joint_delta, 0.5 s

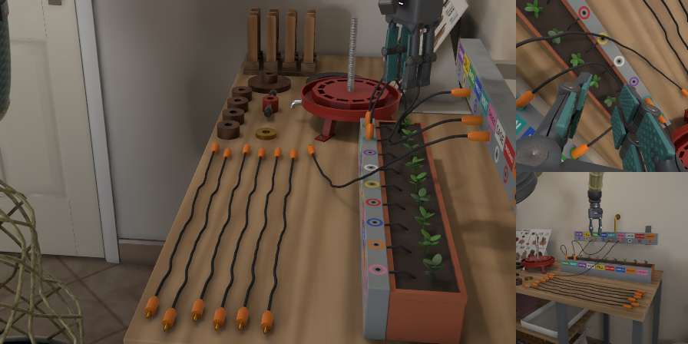R joints 130 13 18 81 -28 -55 -2, 874 -214 266, -1 -1 -100, -37 93 -1, 36. Torso joints 709. Base. Camera 494 -1295 642, 11 89 -45, 99 -12 0

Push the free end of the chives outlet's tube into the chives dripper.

R496462596570432529307507 B500500500
